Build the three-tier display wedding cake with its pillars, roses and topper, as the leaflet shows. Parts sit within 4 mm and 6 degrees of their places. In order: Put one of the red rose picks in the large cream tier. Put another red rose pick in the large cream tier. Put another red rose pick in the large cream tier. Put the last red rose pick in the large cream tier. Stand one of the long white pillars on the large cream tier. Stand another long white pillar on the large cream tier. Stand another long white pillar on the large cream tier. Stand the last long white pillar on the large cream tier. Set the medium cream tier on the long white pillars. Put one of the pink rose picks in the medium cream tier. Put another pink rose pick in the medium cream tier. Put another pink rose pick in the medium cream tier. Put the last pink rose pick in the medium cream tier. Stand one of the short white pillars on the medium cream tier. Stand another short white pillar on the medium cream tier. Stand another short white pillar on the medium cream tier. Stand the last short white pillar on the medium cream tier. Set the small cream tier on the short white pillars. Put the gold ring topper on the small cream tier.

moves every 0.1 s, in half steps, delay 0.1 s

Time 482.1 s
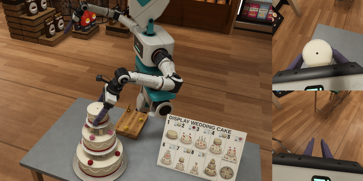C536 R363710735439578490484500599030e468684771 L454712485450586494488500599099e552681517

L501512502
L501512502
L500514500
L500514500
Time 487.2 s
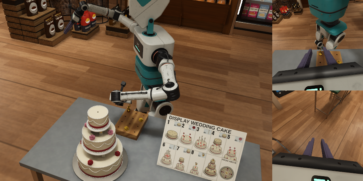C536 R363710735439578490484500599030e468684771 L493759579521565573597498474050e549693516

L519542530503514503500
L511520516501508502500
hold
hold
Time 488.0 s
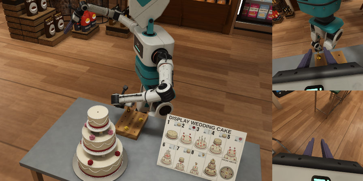C536 R363710735439578490484500599030e468684771 L498769586529564571593500462050e543695517

L499528498
L500538500
L500540500
L500536500
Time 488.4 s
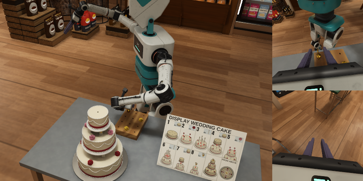C536 R363710735439578490484500599030e468684771 L497774586529564571593500463050e541697517

L500522500
hold
hold
L500498500498498501460
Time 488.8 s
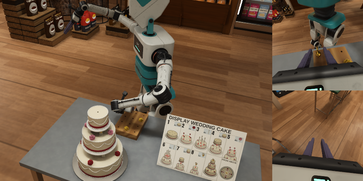C536 R363710735439578490484500599030e468684771 L497779586529564571593500463050e539698517

L500500500498498501460
L500500500500500500460
hold
hold
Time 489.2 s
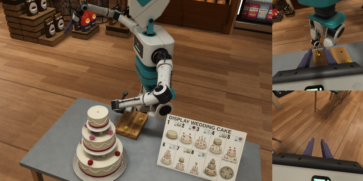C536 R363710735439578490484500599030e468684771 L497779586528564571593500463050e540698517

L500500500500500500469
hold
hold
hold
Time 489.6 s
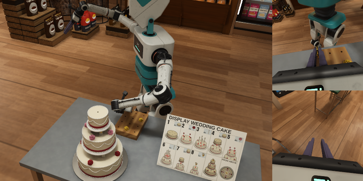C536 R363710735439578490484500599030e468684771 L497779586528564571593500463010e540698517

hold
hold
hold
L500478500
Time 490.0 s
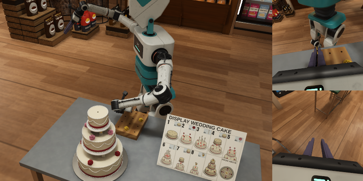C536 R363710735439578490484500599030e468684771 L497779586528564571593500463004e540698517

L500452500
L499426498
Re500502500 L499406496e529474498
L494398487502494499500e537476498
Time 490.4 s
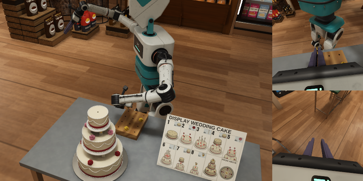C536 R363710735439578490484500599030e468684771 L497767585528565571593500464004e544696517

L491400476502488499500e542484500
L483410455502478499500e547490505
L474420439502470499500e545494505
L469430430502466499500e541498505
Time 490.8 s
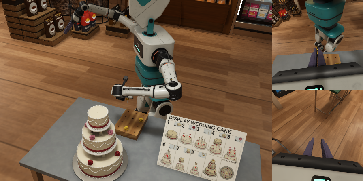C536 R363710735439578490484500599030e468685771 L494746578518565574597501476004e554692517

L468436426501466498500
L467438424502464499500
L467440424500464500500
L469440424500464500500
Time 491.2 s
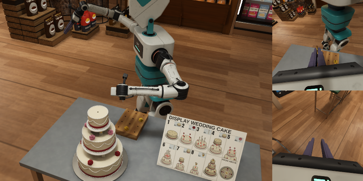C536 R363710735439578490484500599030e468685771 L486732561497564577600500503004e562691517

L469440422500464500500
L467440422500464500500
L466440420500464500500
L468440420500464500500
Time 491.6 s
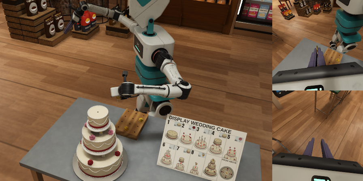C536 R363710735439578490484500599030e468685771 L479718544476564573595500531004e565691518

L469438422500464500500
L469438422500464500500
L468438420500464500500
L468440418498464501500
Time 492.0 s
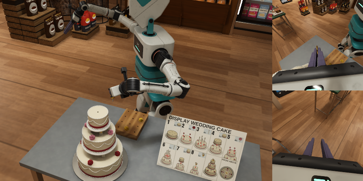C536 R363710735439578490484500599030e468685771 L472704526457564564583499556004e562689518

L468440418498462501500
L468440418498462501500e473470500
L470440417498464501500e469462501
L470438417500462500500
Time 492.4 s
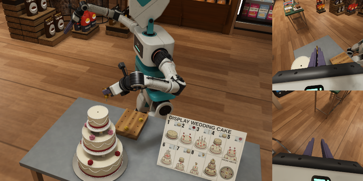C536 R363710735439578490484500599030e468685771 L464690508441564550565500576004e556684517

L470444417500462500500
L472466419498464501500
L474492426498468501500
L484518453498480501500
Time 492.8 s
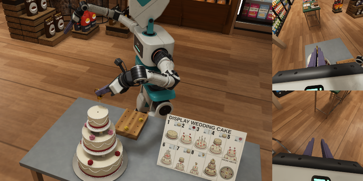C536 R363710735439578490484500599030e468685771 L458681490430564533542499591004e547676518

L492536481
L499526496498498501500
hold
L501500502
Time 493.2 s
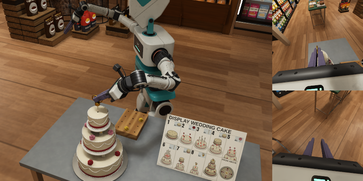C536 R363710735439578490484500599030e468685771 L457686486428564528536500593004e548678518

hold
L498502501
L498506501
L499510502501500498500
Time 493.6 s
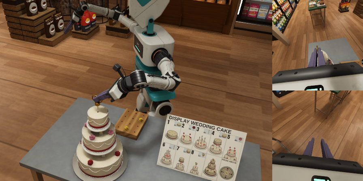C536 R363710735439578490484500599030e468685771 L456686486428564528536500593004e548678518

L499518502
L498524501
L499524498
L502524499
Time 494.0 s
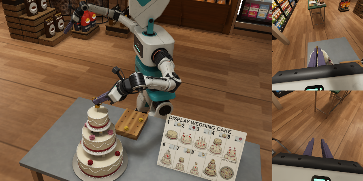C536 R363710735439578490484500599030e468685771 L456690487429565528536499593004e549680517

L500526500
L500524500
L500522500
L500520500
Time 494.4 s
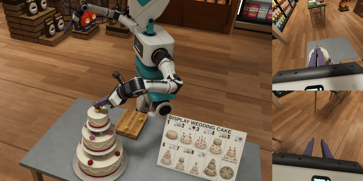C536 R363710735439578490484500599030e468685771 L456696486429565528536499593004e552682517

L500512500
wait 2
L500502500500500500540
L500502500500500500540
L502500499500500500540
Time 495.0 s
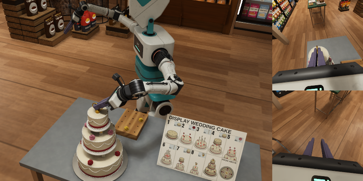C536 R363710735439578490484500599030e468685771 L456698487429564528536499593004e553684517

L500500500500500500540
L500502500500500500523
hold
L500500500
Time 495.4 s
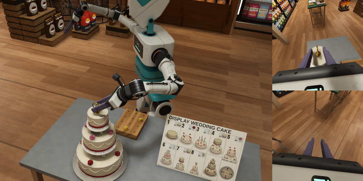C536 R363710735439578490484500599030e468685771 L456698487429564528536499593050e553684517

hold
L500490500
L500474500
L502452501
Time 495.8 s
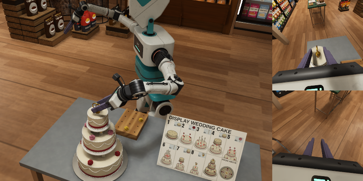C536 R363710735439578490484500599030e468685771 L456697487429564528536499593050e553684517

L505432503
L516422506e483460507
L534422511
L546424516
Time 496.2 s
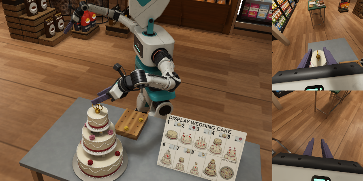C536 R363711735439578490484500599030e468685771 L458684487429564528536499593050e548677518

L551432516
L544444514
L530460510
L516478506
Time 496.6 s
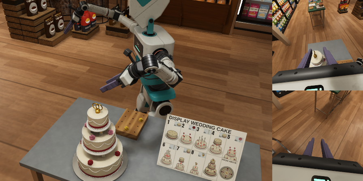C536 R363710735439578490484500599030e468685771 L468668490428564528536500593050e550673519

L505492503
hold
hold
L500500500
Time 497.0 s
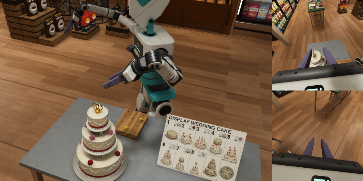C536 R363710735439578490484500599030e468685771 L471665491429564528536499593050e550671519

hold
hold
hold
hold
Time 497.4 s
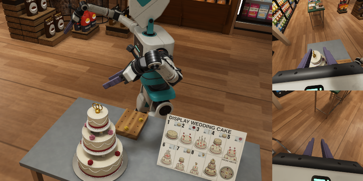C536 R363710735439578490484500599030e468685771 L471665491429564528536499593050e550671519

hold
hold
hold
hold
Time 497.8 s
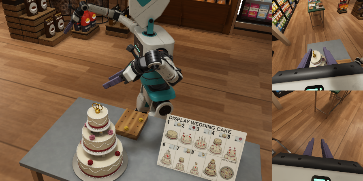C536 R363710735439578490484500599030e468685771 L471665491429564528536499593050e550671519

done
